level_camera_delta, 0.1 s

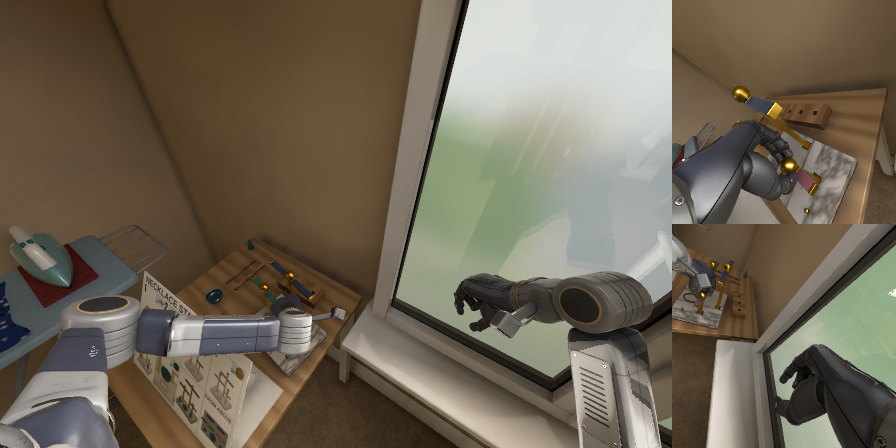R 269 480 285, 0 100 0, -35 0 94, 11, tips 15 29 124, 15 65 125, 6 43 74, -10 40 66, -22 39 60. L -115 668 381, -7 99 9, 31 10 -94, 18, tips 16 -29 124, 24 -63 125, 6 -62 125, -10 -43 56, -22 -42 51. Base. Head 4 39. Camera 1544, 0 63 77, 100 0 0

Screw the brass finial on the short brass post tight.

R500500500t500500500i500499500m500500499l501500499 L500500499500526500485t497484495i499509497m500508497r500500500l501500500
